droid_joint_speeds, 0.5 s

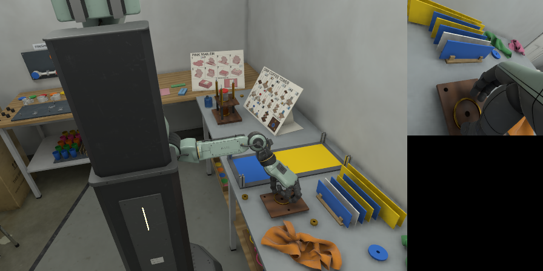R joints 99 10 86 -24 -68 43, -68 -540 53, 0 0 -100, -75 -66 0, 54, tips 19 19 148, 31 93 150, 8 93 150, -13 48 80. Torso joints 726. Base. Camera -811 -121 885, 83 -12 -54, -19 -98 -7

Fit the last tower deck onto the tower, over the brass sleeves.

[0.00, -0.02, 0.00, -0.01, 0.01, 0.03, 0.53, 0.000, 0.000, 0.000, 0.000, 0.000, 0.000, 0.000, 0.000, 0.000, 0.000, 0.000, 0.000, 0.000, 0.000, 0.000, 0.000]
